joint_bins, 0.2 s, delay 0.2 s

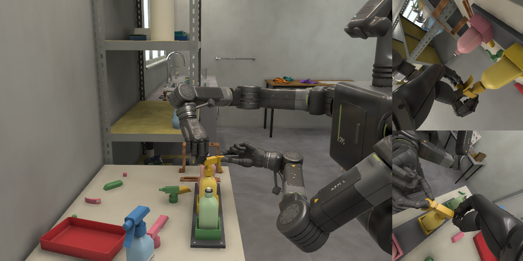R joints 88 35 -81 74 121 -88 -78, 490 -142 193, 1 0 -100, -46 89 -1, 0, tips 16 42 123, 23 52 125, 6 50 125, -10 41 60, -21 40 55. L joints 44 -9 -91 98 -50 -82 -14, 407 -182 186, 95 31 10, -31 95 0, 6, tips 15 -39 122, 24 -59 126, 6 -59 125, -10 -43 56, -22 -42 51. Torso joints 297. Base. Camera 481 855 564, 2 -97 -26, -100 -2 0

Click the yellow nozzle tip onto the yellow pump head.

128 128 128 128 128 128 128 0 128 128 128 128 128 128 128 128 128 128 128 128 128 128 128 127 124 130 124 127 124 128 0 128 128 128 128 128 128 128 128 128 128 128 128 128 128 128 128 128 128 128
